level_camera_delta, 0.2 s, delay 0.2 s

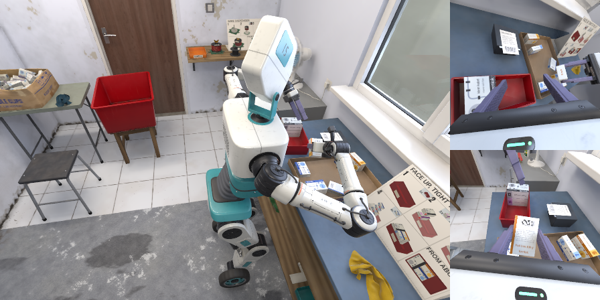R 482 787 881, 3 63 77, 100 3 -6, 59. L 458 763 1104, 46 71 -53, -3 -59 -81, 100. Base. Camera 955, 1 68 73, 100 -1 0

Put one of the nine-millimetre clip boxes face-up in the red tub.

R519462507529498499490 L522474457466504504506
